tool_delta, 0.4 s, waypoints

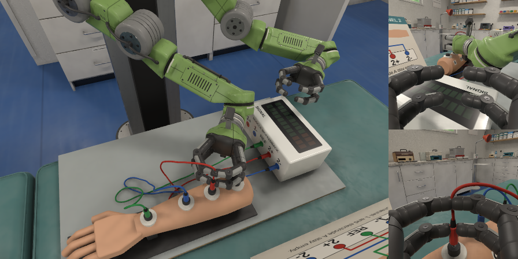R 36 445 243, -33 -2 -94, -94 0 33, 0, tips 18 -6 128, 18 4 129, -18 10 129, -18 -11 129. L 268 453 519, -63 -3 -78, -78 0 63, 20, tips 18 18 130, 18 -18 131, -18 -18 131, -18 18 131. Base. Camera 612, 0 76 65, 100 0 0

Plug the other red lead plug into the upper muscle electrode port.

R488501499t500516488i500475479m500474480r500526481 L500500500500500500499t500501500i500500500m500500500r500500500 B500500500
